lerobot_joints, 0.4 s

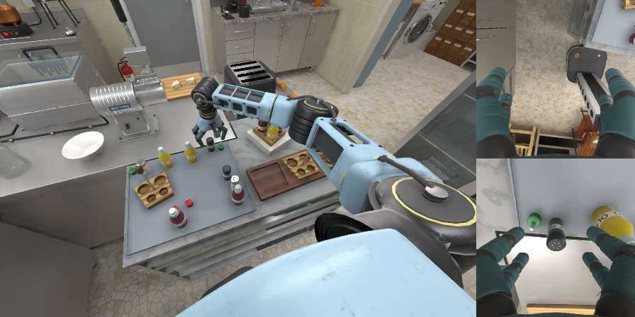R joints 72 31 -75 70 -113 82 132, 607 -190 109, 16 -1 -99, 7 100 0, 72, tips 18 -44 131, 19 44 131, -19 44 131, -19 -44 131. L joints 11 120 7 117 -56 92 -64, 358 361 356, 0 0 -100, 0 -100 0, 112, tips 19 66 131, 19 -66 131, -19 -66 131, -19 66 131. Torso joints 801. Base. Head -30 52. Camera 120 -35 613, 53 -31 -79, -50 -87 0
{"right_j1.pos": 71.9, "right_j2.pos": 30.5, "right_j3.pos": -75.2, "right_j4.pos": 69.7, "right_j5.pos": -112.6, "right_j6.pos": 82.4, "right_j7.pos": 132.0, "right_grip.pos": 64, "right_thumb_x.pos": 18.4, "right_thumb_y.pos": -44.0, "right_thumb_z.pos": 131.0, "right_index_x.pos": 18.6, "right_index_y.pos": 44.0, "right_index_z.pos": 130.7, "right_middle_x.pos": -18.6, "right_middle_y.pos": 43.5, "right_middle_z.pos": 131.0, "right_ring_x.pos": -18.6, "right_ring_y.pos": -43.8, "right_ring_z.pos": 130.9, "left_j1.pos": 11.0, "left_j2.pos": 119.7, "left_j3.pos": 6.6, "left_j4.pos": 116.7, "left_j5.pos": -55.7, "left_j6.pos": 92.1, "left_j7.pos": -63.8, "left_grip.pos": 100, "left_thumb_x.pos": 18.6, "left_thumb_y.pos": 66.1, "left_thumb_z.pos": 131.0, "left_index_x.pos": 18.6, "left_index_y.pos": -66.1, "left_index_z.pos": 131.0, "left_middle_x.pos": -18.6, "left_middle_y.pos": -66.1, "left_middle_z.pos": 131.0, "left_ring_x.pos": -18.6, "left_ring_y.pos": 66.1, "left_ring_z.pos": 131.0, "t1.pos": 800.6, "forward.pos": 0.0, "left.pos": 0.0, "turn_left.pos": 0.0, "pan.pos": -29.9, "tilt.pos": 52.1}

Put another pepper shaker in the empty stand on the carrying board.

{"right_j1.pos": 70.8, "right_j2.pos": 29.4, "right_j3.pos": -75.9, "right_j4.pos": 68.0, "right_j5.pos": -113.8, "right_j6.pos": 80.5, "right_j7.pos": 132.3, "right_grip.pos": 65, "right_thumb_x.pos": 18.4, "right_thumb_y.pos": -44.7, "right_thumb_z.pos": 130.5, "right_index_x.pos": 18.6, "right_index_y.pos": 44.3, "right_index_z.pos": 130.7, "right_middle_x.pos": -18.6, "right_middle_y.pos": 43.9, "right_middle_z.pos": 131.0, "right_ring_x.pos": -18.6, "right_ring_y.pos": -43.7, "right_ring_z.pos": 131.0, "left_j1.pos": 10.8, "left_j2.pos": 119.7, "left_j3.pos": 6.7, "left_j4.pos": 116.6, "left_j5.pos": -55.7, "left_j6.pos": 92.1, "left_j7.pos": -63.8, "left_grip.pos": 100, "left_thumb_x.pos": 18.6, "left_thumb_y.pos": 66.1, "left_thumb_z.pos": 131.0, "left_index_x.pos": 18.6, "left_index_y.pos": -66.1, "left_index_z.pos": 131.0, "left_middle_x.pos": -18.6, "left_middle_y.pos": -66.1, "left_middle_z.pos": 131.0, "left_ring_x.pos": -18.6, "left_ring_y.pos": 66.1, "left_ring_z.pos": 131.0, "t1.pos": 800.6, "forward.pos": 0.0, "left.pos": 0.0, "turn_left.pos": 0.0, "pan.pos": -29.8, "tilt.pos": 52.0}
